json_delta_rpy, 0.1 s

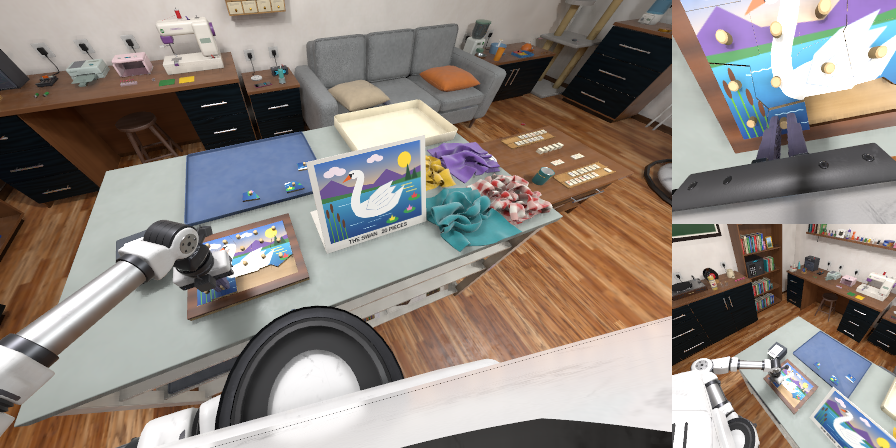R 528 233 41, 0 0 -100, 16 -99 0, 10. Base. Camera 242 -16 613, 59 -13 -80, -21 -98 0

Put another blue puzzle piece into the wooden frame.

{"arm": {"position": {"x": 0.0, "y": 0.5, "z": -1.4}, "grip": 0.00}}
